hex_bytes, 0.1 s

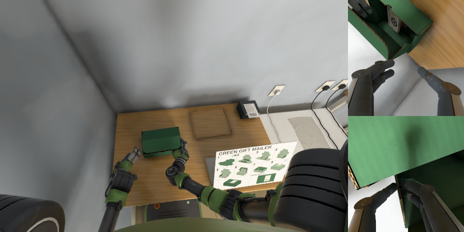R 6 910 380, -28 20 94, -94 -26 -22, 0, tips 0 -26 144, 12 -9 142, -12 -9 141. L -225 848 272, 17 50 85, -75 63 -22, 48, tips 0 33 145, 12 -32 146, -12 -32 146. Base. Camera 1023, 0 86 51, 100 0 0

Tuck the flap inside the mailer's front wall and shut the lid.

800800800800800800FFF8008008008008008008008008007D979E7E479781571F9E9800800800800800800800800800800800800
